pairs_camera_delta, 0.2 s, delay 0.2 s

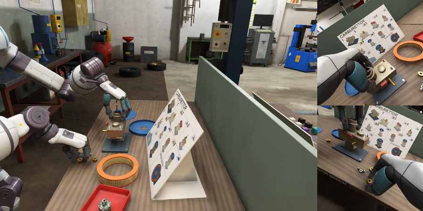R -330 222 904, -3 84 55, 100 -2 8, 9, tips 22 37 153, 24 79 155, 9 54 93. L -200 50 1038, -1 95 31, -98 -6 17, 36, tips 22 -30 153, 34 -86 154, 8 -86 154. Base. Camera 578, 3 -93 -38

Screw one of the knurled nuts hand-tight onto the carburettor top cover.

R: position x=+1 y=+3 z=+1 rotation rx=+0.0 ry=+0.1 rz=-0.1 grip=-9 thumb thumb_x=+0 thumb_y=+7 thumb_z=-1 index index_x=+0 index_y=-7 index_z=+0 middle middle_x=+0 middle_y=+0 middle_z=-1 | L: position x=+1 y=-5 z=-2 grip=+29 thumb thumb_x=+0 thumb_y=+15 thumb_z=+0 index index_x=+0 index_y=-16 index_z=+0 middle middle_x=+0 middle_y=-16 middle_z=+0 | base forward=+0 left=+0 turn_left=+0.0
